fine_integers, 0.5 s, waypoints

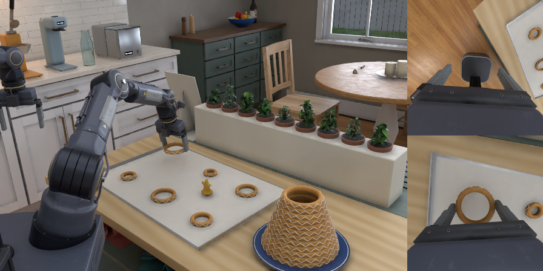R 665 -438 69, 20 -14 -97, -57 -82 0, 93. L 443 49 275, 0 0 -100, 0 -100 0, 110. Base. Camera -877 -463 728, 93 -5 -37, -8 -100 -4
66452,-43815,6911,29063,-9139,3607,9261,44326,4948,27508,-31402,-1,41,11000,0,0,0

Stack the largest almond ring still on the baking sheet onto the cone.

50702,-52456,13665,29066,-9151,3558,8267,44320,4932,27511,-31405,0,20,11000,-1,0,0
